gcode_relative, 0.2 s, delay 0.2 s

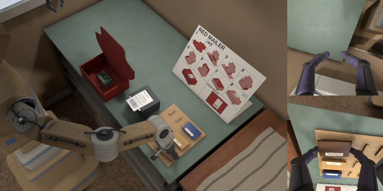R 439 -606 789, 20 1 -98, -6 100 0, 78, tips 0 -49 146, 0 45 146. L 492 335 992, 8 -6 -99, -96 -26 -7, 30, tips 0 23 146, 0 -23 147. Base. Camera 60 -880 1985, 35 41 -84, 75 -66 0

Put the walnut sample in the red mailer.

T1 G91 G1 X4.3 Y53.8 Z17.9 A-0.5 B-0.7 C0.3 S63.0
T2 G91 G1 X-0.4 Y0.3 Z0.1 A0.0 B0.0 C0.0 S29.4
